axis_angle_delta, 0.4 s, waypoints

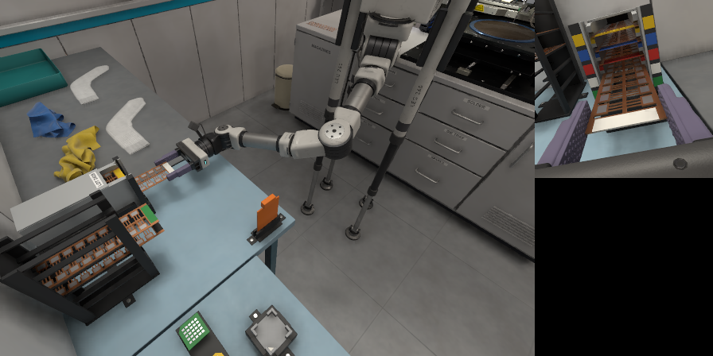R 892 -369 954, 97 -23 -2, -24 -97 -1, 65. Base. Camera 1168 184 1519, -56 -37 -74, -56 83 1

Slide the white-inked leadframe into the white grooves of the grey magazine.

position: 6.8 -1.7 0.2; rotation: -0.43 -0.79 -0.44 0.1; gripper: 5.6
base: 0.0 0.0 0.0
